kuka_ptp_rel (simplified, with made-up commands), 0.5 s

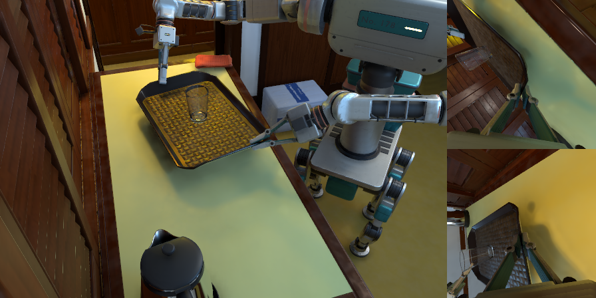R joints -17 69 45 92 -112 91 2, 510 -664 87, 61 28 -74, -44 -66 -61, 6. L joints 93 5 -96 77 -115 31 -123, 661 -221 88, 37 -76 -53, 45 64 -62, 6. Torso joints 240. Camera 1461 105 834, -65 -36 -67, -48 88 0

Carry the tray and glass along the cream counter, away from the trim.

R: PTP_REL {A1 3.79, A2 -1.80, A3 -8.55, A4 4.72, A5 -1.69, A6 -6.30, A7 7.05}
R: GRIP(0.1)
L: PTP_REL {A1 -3.02, A2 4.02, A3 -0.74, A4 -0.87, A5 6.55, A6 -3.40, A7 -8.59}
L: GRIP(0.0)
SET_torso({t1 1.2})
